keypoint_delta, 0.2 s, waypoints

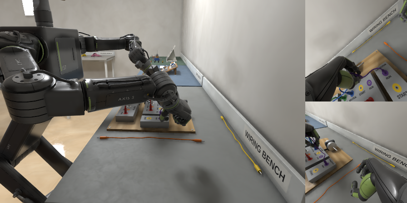R 67 292 625, -25 85 46, 92 6 39, 14, tips 17 27 107, 17 68 108, 6 43 74, -10 40 66, -21 39 60. L 43 276 896, 8 100 2, -100 7 6, 0, tips 15 -40 124, 24 -58 126, 5 -52 124, -10 -42 56, -22 -42 51. Base. Camera 407, 0 33 94, 100 0 0

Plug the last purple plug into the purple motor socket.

R494511488506507493513504498t500500500i500500500m500500500r500500499l500500500 L500522498500500512500500512t502482493i497511496m500505497r500500501l501500501 B500500500
